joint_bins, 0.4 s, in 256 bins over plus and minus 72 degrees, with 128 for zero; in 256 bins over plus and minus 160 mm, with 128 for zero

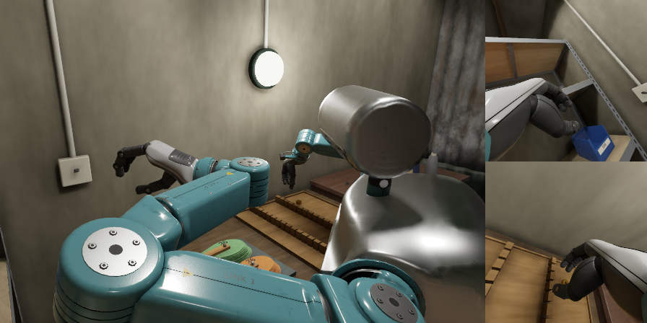R joints 105 102 -92 105 58 -76 63, 394 -634 127, 1 1 -100, 54 -84 0, 36, tips 15 22 124, 24 72 125, 7 73 125. L joints 120 33 -83 136 22 -115 100, 505 124 392, 83 5 -55, -52 -25 -81, 31, tips 15 -24 124, 24 -70 125, 6 -70 125. Torso joints 265. Base. Camera 101 594 614, 35 -89 -30, -93 -37 0

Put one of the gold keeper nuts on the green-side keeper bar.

120 112 126 93 122 108 172 96 128 128 128 128 128 128 128 128 128 128 128 128 128 128 128 128 84 128 128 128 128 128 128 128 128 128 128 128 128 128
